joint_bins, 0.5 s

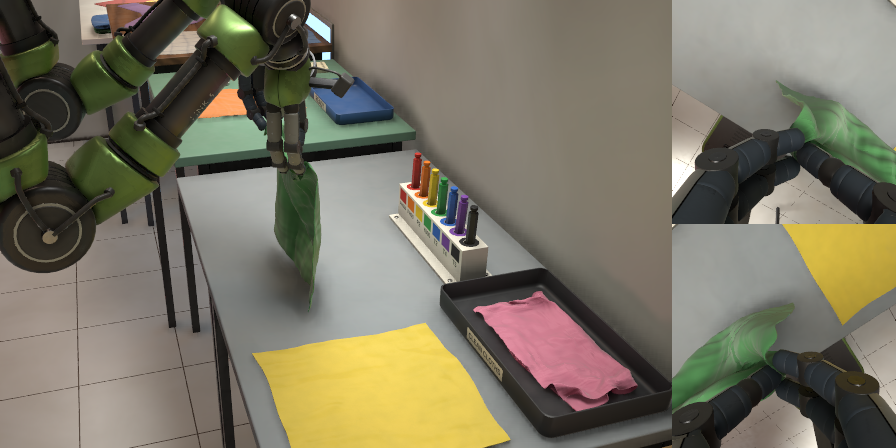R joints -11 7 126 30 -102 145, 473 -94 237, 0 0 -100, -50 -86 0, 0, tips 0 -11 146, 12 1 146, -12 0 147. L joints -11 7 125 30 -102 145, 476 91 236, 0 0 -100, 50 -86 0, 0, tips 0 18 143, 12 5 144, -12 5 144. Torso joints 683. Base. Camera 257 -1021 634, 25 85 -46, 96 -29 0

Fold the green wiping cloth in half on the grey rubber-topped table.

132 132 102 130 147 115 0 128 128 128 128 128 128 128 128 128 130 132 102 128 146 115 0 128 128 128 128 128 128 128 128 128 128 128 128 128
